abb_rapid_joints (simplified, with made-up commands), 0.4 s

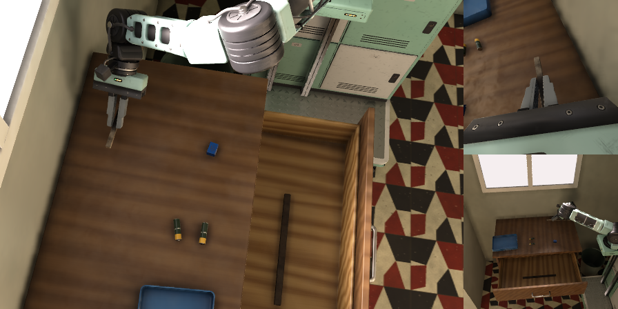R joints 24 76 -57 102 -57 -82 -131, 600 -583 803, 72 -6 -69, -9 -100 0, 11. Torso joints 655. Camera 1113 -329 1946, -38 2 -92, -13 99 8
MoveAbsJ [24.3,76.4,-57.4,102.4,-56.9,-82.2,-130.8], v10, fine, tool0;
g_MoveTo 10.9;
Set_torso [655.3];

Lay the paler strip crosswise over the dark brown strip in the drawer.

MoveAbsJ [9.1,70.5,-55.1,115.5,-48.3,-72.9,-128.1], v300, fine, tool0;
g_MoveTo 0.0;
